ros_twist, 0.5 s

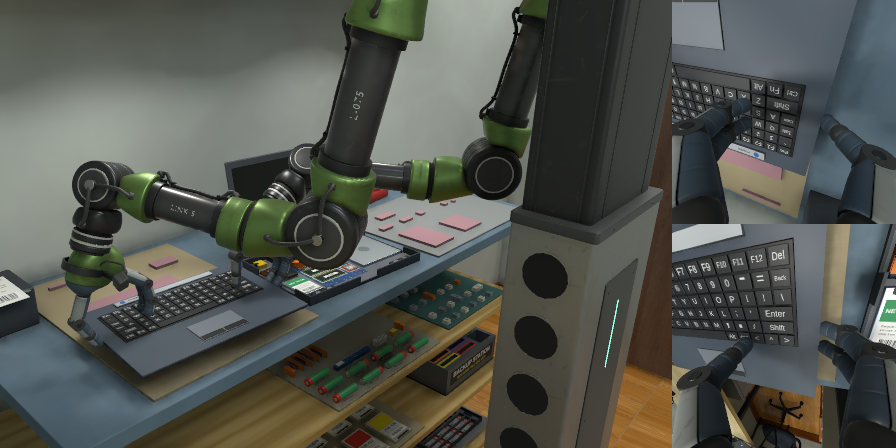R 413 170 913, 1 30 -95, -4 -95 -30, 72, tips 0 -44 146, 12 45 146, -12 45 146. L 448 425 914, -1 -31 -95, 4 95 -31, 74, tips 0 48 144, 12 -43 145, -12 -43 145. Base. Camera -419 865 1441, 63 -69 -36, -74 -68 2

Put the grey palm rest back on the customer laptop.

right_twist: {linear: {x: 0.001, y: 0.000, z: 0.009}, angular: {x: 0.00, y: 0.00, z: 0.00}}
right_gripper: {position: 0.057}
right_thumb: {thumb_x: 0.000, thumb_y: 0.000, thumb_z: 0.000}
right_index: {index_x: 0.000, index_y: -0.006, index_z: -0.001}
right_middle: {middle_x: 0.000, middle_y: -0.006, middle_z: 0.001}
left_twist: {linear: {x: 0.000, y: 0.001, z: 0.010}, angular: {x: 0.00, y: 0.00, z: 0.00}}
left_gripper: {position: 0.058}
left_thumb: {thumb_x: 0.000, thumb_y: -0.008, thumb_z: 0.000}
left_index: {index_x: 0.000, index_y: 0.000, index_z: 0.000}
left_middle: {middle_x: 0.000, middle_y: 0.000, middle_z: 0.000}
cmd_vel: {linear: {x: 0.000, y: 0.000}, angular: {z: 0.000}}
